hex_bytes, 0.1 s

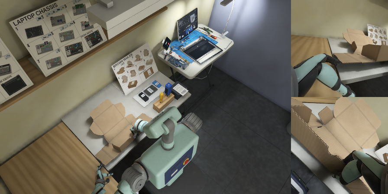R -60 1544 765, 21 96 -20, -68 29 67, 0, tips 13 27 103, 17 36 103, 4 37 102. L -256 1575 520, 53 59 62, 76 0 -65, 81, tips 12 11 103, 18 -88 105, 3 -90 105. Base. Camera 1597, 1 81 59, 100 -1 0

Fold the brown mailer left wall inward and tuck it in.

8028057F6800800800FFF80080080080080080080080080084C8118547F8808822000800800800800800800800800800800800800
